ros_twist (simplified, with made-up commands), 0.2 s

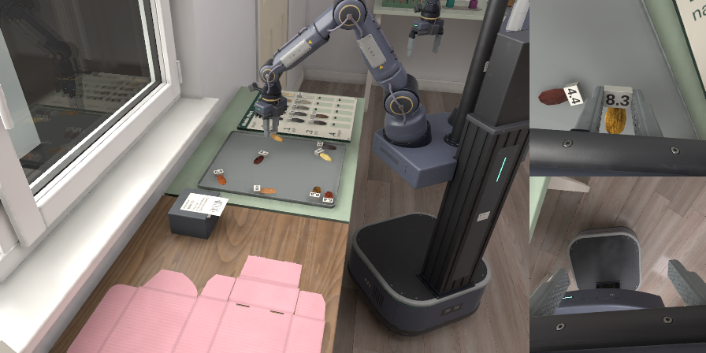R 361 -108 241, 0 0 -100, 0 -100 0, 110. L 256 579 69, 0 0 -100, 37 -93 0, 29. Base. Camera -992 1068 815, 77 -29 -58, -35 -94 0

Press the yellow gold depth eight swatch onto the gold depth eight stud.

right_twist: {linear: {x: 0.000, y: 0.000, z: 0.000}, angular: {x: 0.00, y: 0.00, z: 0.00}}
right_gripper: {position: 0.110}
left_twist: {linear: {x: 0.174, y: -0.220, z: 0.000}, angular: {x: -0.01, y: 0.02, z: 0.41}}
left_gripper: {position: 0.019}
cmd_vel: {linear: {x: 0.000, y: 0.000}, angular: {z: 0.00}}
